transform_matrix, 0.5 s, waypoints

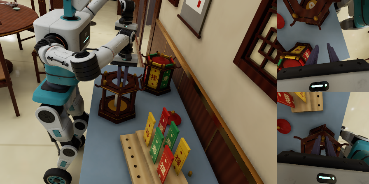R 378 -167 269, 0 0 -100, -99 -13 0, 17. L 350 150 328, 0 0 -100, -99 13 0, 35. Base. Camera 431 -1027 834, 4 82 -57, 99 5 15
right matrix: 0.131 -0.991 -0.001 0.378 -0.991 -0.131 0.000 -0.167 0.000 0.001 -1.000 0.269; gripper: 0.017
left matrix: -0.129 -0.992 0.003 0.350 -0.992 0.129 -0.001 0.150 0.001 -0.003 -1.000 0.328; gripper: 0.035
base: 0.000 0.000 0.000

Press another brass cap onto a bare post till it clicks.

right matrix: 0.130 -0.992 0.000 0.378 -0.992 -0.130 0.001 -0.167 -0.001 0.000 -1.000 0.254; gripper: 0.000
left matrix: -0.129 -0.992 0.004 0.350 -0.992 0.129 -0.002 0.150 0.001 -0.004 -1.000 0.328
